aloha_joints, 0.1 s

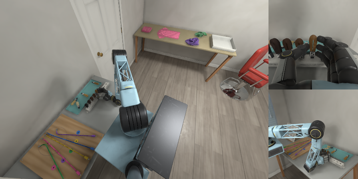R joints 48 83 10 123 -54 -99 67, 619 -164 67, 99 13 3, 13 -99 -5, 20, tips 0 -24 176, 30 20 178, 0 20 178, -30 19 178. Torso joints 698. Base. Camera -25 140 968, 28 -50 -82, -87 -49 0
[0.838, 1.446, 0.173, 2.144, -0.948, -1.722, 1.162, 0.13, 0.000, -0.024, 0.176, 0.030, 0.020, 0.178, 0.000, 0.020, 0.178, -0.030, 0.019, 0.178, 0.698, 0.000, 0.000, 0.000]

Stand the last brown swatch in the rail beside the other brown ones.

[0.837, 1.455, 0.172, 2.137, -0.948, -1.722, 1.160, 0.03, 0.000, -0.018, 0.174, 0.030, 0.018, 0.177, 0.000, 0.016, 0.176, -0.030, 0.017, 0.177, 0.698, 0.000, 0.000, 0.000]
